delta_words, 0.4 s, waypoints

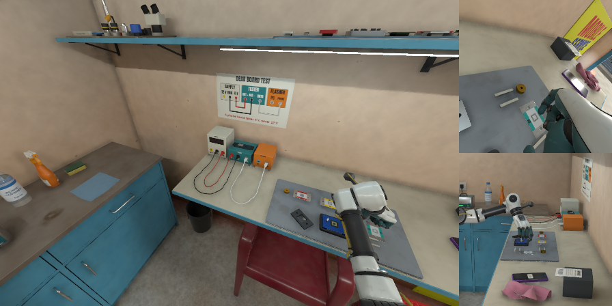R 523 594 401, 0 100 6, 99 -1 13, 35, tips 15 12 111, 15 81 112, 6 43 74, -10 40 66, -22 39 59. Base. Camera 653, 0 56 83, 100 0 0

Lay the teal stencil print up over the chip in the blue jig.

R right 46 down 14 near 6 tipaway 2 cw 29 tipleft 1 open 1t500500500i500500500m500500500r500501499l500500500 B500500500
